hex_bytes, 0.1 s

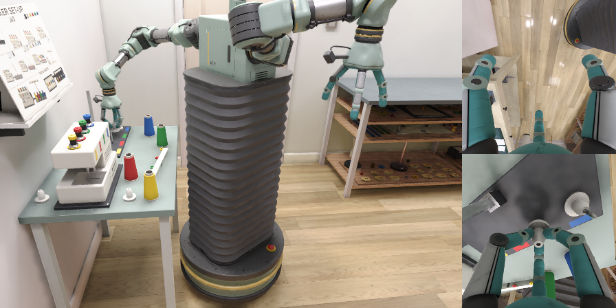R -545 624 1478, 4 100 -3, 80 -1 60, 17, tips 0 -17 146, 14 8 146, -13 8 147. L 318 255 790, 0 100 0, -67 0 74, 142, tips 0 82 147, 71 -41 147, -71 -41 147. Base. Camera 698, 2 46 89, 100 -3 0

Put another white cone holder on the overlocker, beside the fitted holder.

7FF803844800800800FD48008008007F97F47F8800800800800800800800800800000800800800800800800800800800800800800
